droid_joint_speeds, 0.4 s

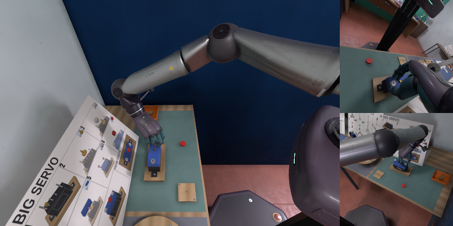R joints 8 89 54 49 138 -95 33, 554 122 99, 0 1 -100, -100 5 1, 24, tips 15 27 125, 24 66 125, 6 66 126, -10 40 66, -21 39 59. Torso joints 791. Base. Camera 257 384 616, 46 -57 -69, -79 -61 -3

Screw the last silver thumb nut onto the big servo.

[-0.22, -0.24, -0.20, 0.59, -0.89, 0.12, -1.40, 0.75, 0.000, 0.000, 0.000, 0.000, 0.000, 0.000, 0.000, 0.000, 0.000, 0.000, 0.000, 0.000, 0.001, 0.000, 0.003, 0.000, 0.000, 0.000, 0.000]
